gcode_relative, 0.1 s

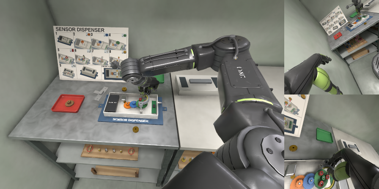R 453 -334 879, -1 0 -100, 28 -96 0, 5, tips 15 36 124, 24 57 125, 6 57 125, -10 43 56, -22 42 51. L 268 415 1075, 0 0 -100, -85 53 0, 96, tips 15 12 123, 21 -106 124, 4 -106 125, -13 -107 122, -28 -104 102. Base. Head -36 45. Camera 87 -47 1340, 57 -41 -71, -59 -81 0

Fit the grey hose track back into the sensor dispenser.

T1 G91 G1 X-0.1 Y-0.2 Z-1.8 A0.0 B0.0 C0.0 S0.0
